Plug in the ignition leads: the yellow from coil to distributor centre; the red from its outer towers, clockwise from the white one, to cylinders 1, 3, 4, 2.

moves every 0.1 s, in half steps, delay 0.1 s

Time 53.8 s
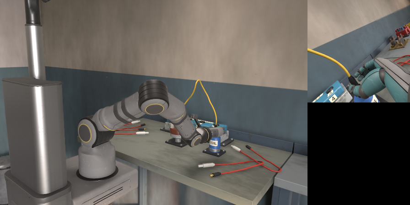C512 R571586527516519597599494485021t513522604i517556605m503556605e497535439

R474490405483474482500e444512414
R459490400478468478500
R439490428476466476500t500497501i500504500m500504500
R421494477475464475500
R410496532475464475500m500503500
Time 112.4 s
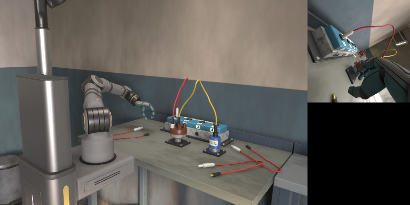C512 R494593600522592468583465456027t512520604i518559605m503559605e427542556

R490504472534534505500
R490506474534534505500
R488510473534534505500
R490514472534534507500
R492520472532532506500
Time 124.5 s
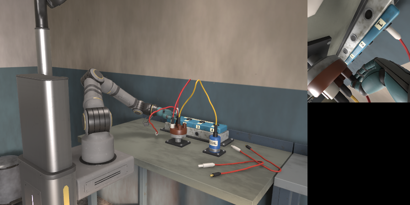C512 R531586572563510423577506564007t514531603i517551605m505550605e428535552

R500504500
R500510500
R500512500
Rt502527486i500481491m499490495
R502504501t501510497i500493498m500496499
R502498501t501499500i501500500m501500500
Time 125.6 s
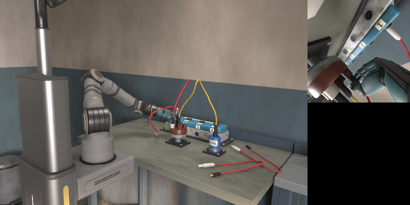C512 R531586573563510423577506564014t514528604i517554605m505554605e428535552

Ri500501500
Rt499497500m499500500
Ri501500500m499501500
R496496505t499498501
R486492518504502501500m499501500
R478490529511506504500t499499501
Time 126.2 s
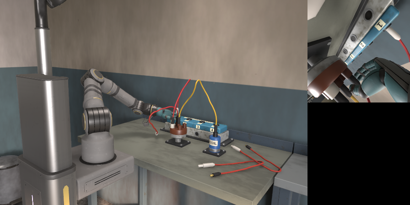C512 R529586574563511423577505564020t513523604i518556605m504556605e428535552

R477488531521510507500
R480488529530516510500
R478490529536518512500
R476490528540520513500t500495500i500505500m500504500
R474494527542522514500
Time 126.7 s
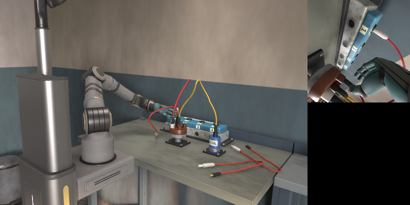C512 R524584580554531421583499556022t513522605i518556605m503557605e431531550

R473496525544522514500m500504500
R472500522542522514500
R470502520542522514500
R470504520542522514500
R471506518544522514500
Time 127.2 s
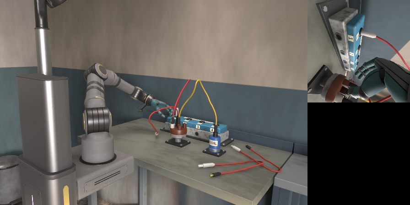C512 R517585585537559428591492540030t512518605i518560605m503561605e433528548

R471508518542522514500
R470510515542522514500
R470512514542522514500
R471514512544522514500
R472516510544522514500
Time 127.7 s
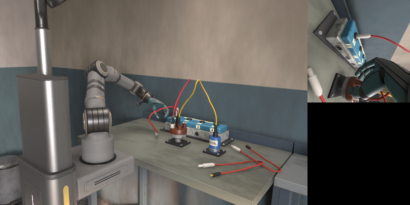C512 R510588589520581445597492523030t512518605i518561605m503561605e435524545

R475520507542522514500
R480526502542522514500
R486530498540522513500
R492532493538520512500
R497532489532516511500
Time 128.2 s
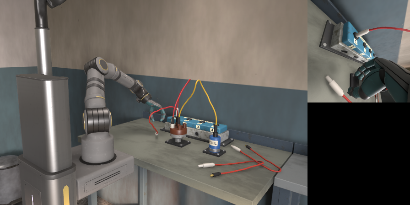C512 R506594590505595470600497506030t512518605i518561605m503561605e435520541

R500534487523510507500
R502528488513506504500
hold
R501508496504502501500
R501502498
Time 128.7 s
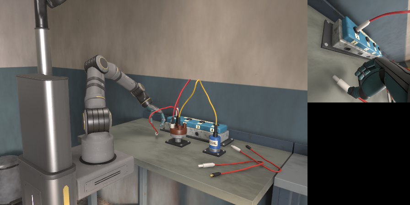C512 R505599589500598480600500500030t512518605i518561605m503561605e436519539

hold
hold
R501506496
R502514494
R503524490
R501532490
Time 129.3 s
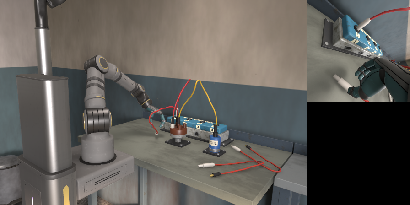C512 R505602588500598480600500500030t512518605i518561605m503561605e436519540

R502536488
R502536488
R502530488
R501524490t500505500i500498500m500497500
R501520492t500506500i500496500m500495500
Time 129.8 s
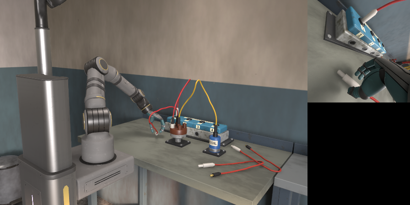C512 R505608586500598480600500500029t513518605i518560605m503560605e435521542

R501516496t500506500m500495500
R501510496i500496500m500496500
Rt500502499i500499500m500499499
Rt501508498i500496499m500497499
Rt500503500i500496500m500496500
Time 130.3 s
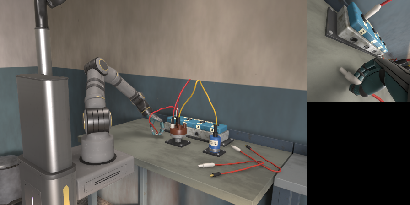C512 R505611585500598480600500500017t513526604i518556605m503555605e435522542

Rt500503500
Rt500496501i500497501m500498501
Rt500504499i500499500m500500499
Rt501511496i500496498m500498498
Rt501517494i499492496m500496497
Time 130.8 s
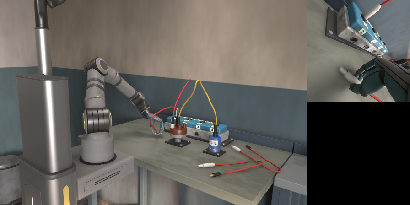C512 R505611585500598480600500500012t513528604i518552605m503552605e435521542

Ri499491496m500495498
Ri499490497m500494499
Ri500491497m500495499
hold
Rm501495498
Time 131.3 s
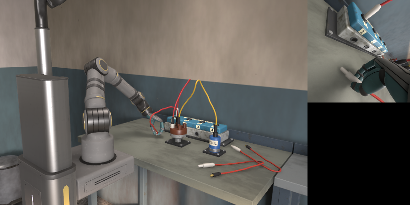C512 R505611585500598480600500500007t513531603i517550604m503550604e435522542

hold
hold
R502480507499500497500
R503460511495496496500
R509442518485490493500
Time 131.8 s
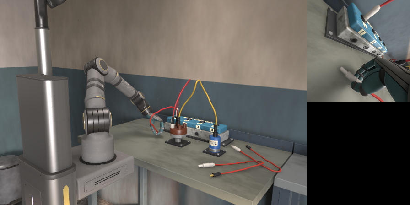C512 R505607586501598479600499501007t513531603i518550604m504550604e435521542

R518436521476482490500
R536438520469476486500
R549442516465474484500
R563448512463472484500
R571454508463472484500
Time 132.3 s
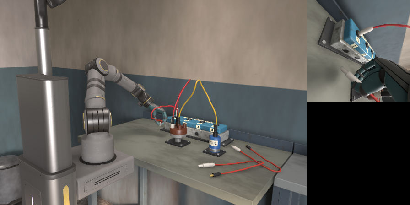C512 R513595589514591461598492517007t513531603i518550604m504550604e436523544

R576460506461472483500
R578464504461472483500
R578466504461472483500
R581468503463472486500
R581470503463470486500
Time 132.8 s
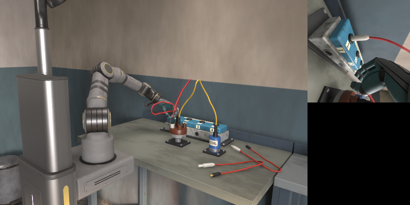C512 R529587590534574442591489539007t514530603i518550604m504549604e441528549

R582470501461470485500
R580472501461472483500
R582472499461472483500
R582474499461472485500
R582476499461472485500
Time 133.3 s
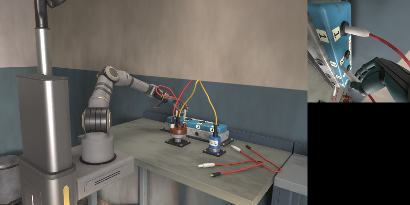C512 R547581590554552433580493560007t514530603i517550604m504549604e447533552

R582478499461472485500
R583480497461472485500t499514496
R577488498464474486500
R568500497468476488500
R549516499476482490500
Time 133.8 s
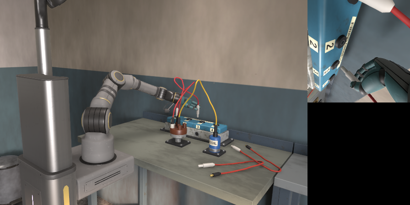C512 R564577590570527434567504574006t514531604i517550604m504549604e454538555

R530528497484488493500
R515524501
hold
hold
R501500498t498515493
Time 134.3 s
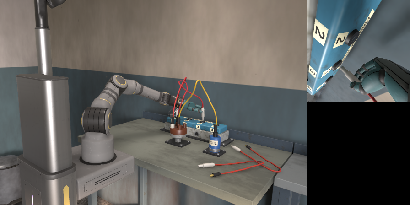C512 R568580590575520436564507577009t514529605i518551604m504550604e455543557

hold
hold
hold
hold
hold
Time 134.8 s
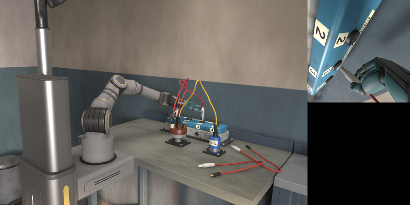C512 R567580590575520437564507577009t513529604i518551604m504550604e455543557

hold
R501500498501500504500
R501502498499500508500
R501506496499500508500
R503508497
R503510499
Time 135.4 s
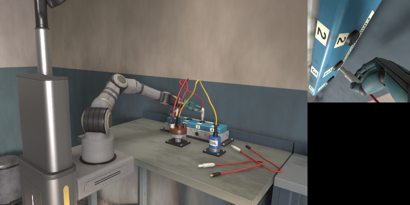C512 R567581590574523436563510577010t513529604i518551604m504550604e456541556

R500508500
R500508500
R501510498
R501510498
R501510498
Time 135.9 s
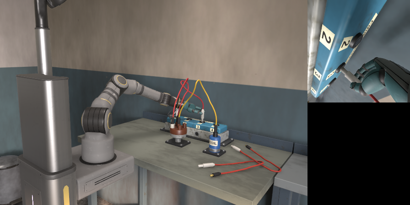C512 R567583590574523436563510577010t513529604i518552604m504550604e456542557

hold
hold
R503504499
hold
hold
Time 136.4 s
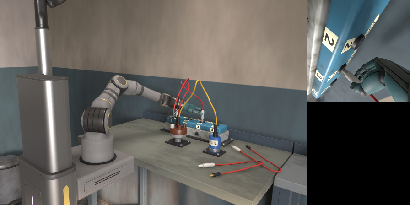C512 R567584590574523436563510577010t513529604i517552604m504550604e456543557

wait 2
R501506498t501525488i500485494m500492496
R501510498t504536479i499477489m500487494
R501514498
R501518498t504536479
R499518497
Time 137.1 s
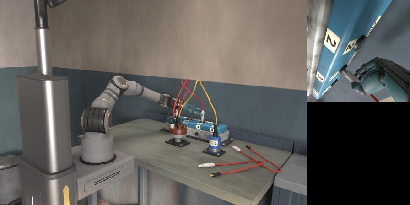C512 R567585590574523436563510577008t513530604i518551604m503550604e456544557

R499516497i499476489
R501518498
R501522496
R501524496i500475487m501487493
R501526496
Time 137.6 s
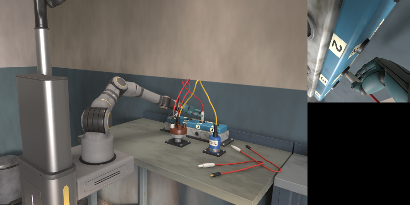C512 R567588590574523437563509577008t512530604i516552605m503551605e456545558

R503524497
R501526496
Rt507535478m501487494
R501522498
R503508499
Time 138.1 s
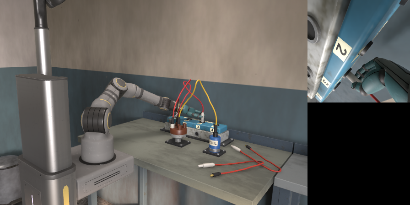C512 R567588590574522437563508577008t511531603i517552605m503551605e456546558

R502494501
R502492501
R502494501
hold
hold
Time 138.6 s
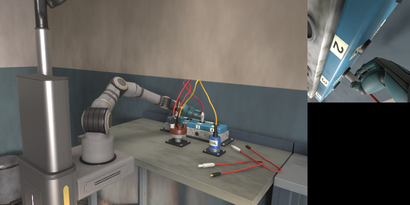C512 R567587590574523436563510577008t514530604i518551605m503550605e456545558

hold
Rt501520491i499487495m500494497
R502502501t499500500i499500500m500499500
Rt500499500i500501500m500501500
Rt500499500i500502500m500502500
R501500498t500499500i501502500m500503500
Rt500499499i500503500m500503500
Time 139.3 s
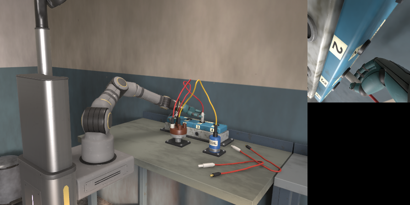C512 R567587590574523436563510577014t514527604i518554605m503552605e456545558

Rt500494500i500505500m500504500
Ri500503500
Ri500501500
Rt499498500
R491496501502500501500t499500500
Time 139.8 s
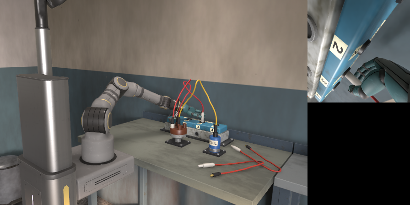C512 R567587590574523436563510577023t513521604i518557605m503556605e456545558

R473490506504502501500
R446482505507506504500
R418476499512512508500
R395472487518518510500
R378474475521522513500
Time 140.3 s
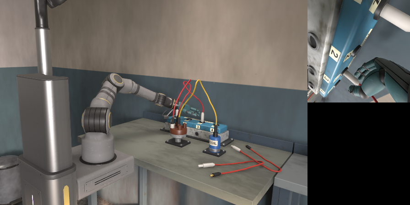C512 R553583590568531434568507573022t513522604i518557605m503556605e448538556

R371476464525526514500t500496500i500504500m500504500
R366480459527528515500
R366484454526530517500
R366488454526532517500
R366490454526532517500
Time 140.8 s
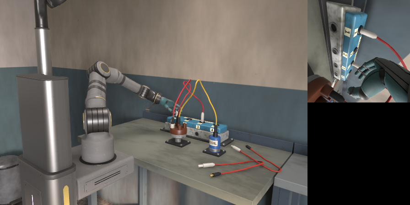C512 R527581582553549430579502562030t513518604i518561605m503560605e434523544

R367492457529534516500
R371494458527534515500e467458434
R378498462525534514500
R394500470521530513500
R417500477517524512500
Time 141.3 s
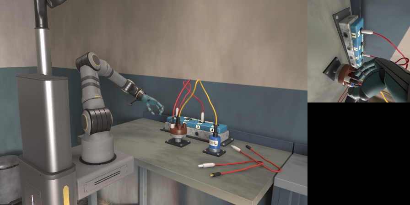C512 R500580574532566432590501543030t513518604i518561605m503560605e428514531

R444500484512516508500
R470500490
hold
hold
hold
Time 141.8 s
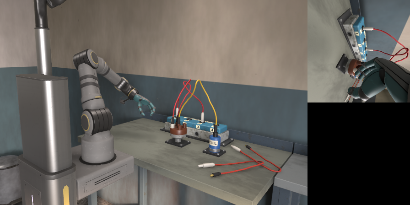C512 R492580572524571434593502537030t513518604i518561605m503560605e428512527

hold
B499497500
B497490500
B495479500
B492467499
B489457499
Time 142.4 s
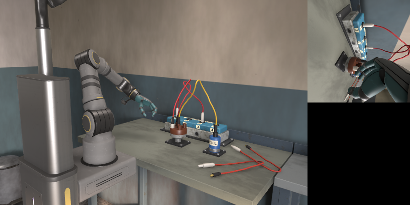C512 R497581565524571434593502537030t513518604i518561605m503560605e433512520

B487450499
B485444500
B484439500
B483436499
B483436499
